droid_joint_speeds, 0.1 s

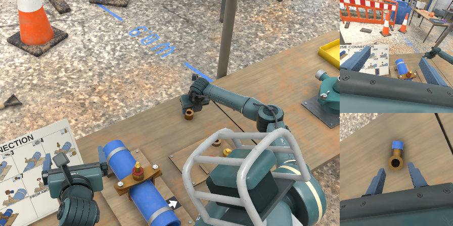R joints 85 32 -94 50 -103 65 38, 687 -319 63, 36 -11 -93, -27 -96 1, 51. L joints 25 98 44 124 -72 72 29, 330 291 535, 90 -33 -29, -35 -94 -1, 110. Torso joints 341. Base. Camera -317 457 1327, 58 -39 -71, -54 -84 2

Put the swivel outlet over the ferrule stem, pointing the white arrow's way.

[-0.05, -0.06, 0.00, -0.13, 0.01, -0.06, -0.06, 0.53, 0.00, 0.00, 0.00, 0.00, 0.00, 0.00, 0.00, 0.00, 0.000, 0.000, 0.000, 0.00]
